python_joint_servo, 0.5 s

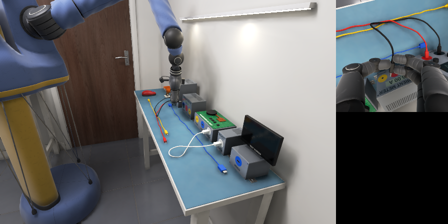R joints 122 30 114 111 57 11 103, 398 -784 94, 19 13 -97, 85 47 23, 4, tips 0 -14 157, 15 11 158, -15 14 159. Torso joints 721. Base. Camera -471 -1287 491, 77 48 -42, 53 -85 0
arm.servo_j([2.122, 0.530, 1.983, 1.937, 0.999, 0.186, 1.802])
arm.gripper.move(0.004)
arm.move_thumb(0.000, -0.014, 0.157)
arm.move_index(0.015, 0.011, 0.158)
arm.move_middle(-0.015, 0.014, 0.159)
torso.move(0.721)
base.move(0.000, 0.000, 0.000)

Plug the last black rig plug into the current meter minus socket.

arm.servo_j([2.015, 0.557, 2.104, 1.836, 1.056, 0.181, 1.502])
arm.gripper.move(0.000)
arm.move_thumb(0.000, 0.006, 0.144)
arm.move_index(0.015, -0.005, 0.148)
arm.move_middle(-0.015, -0.004, 0.149)
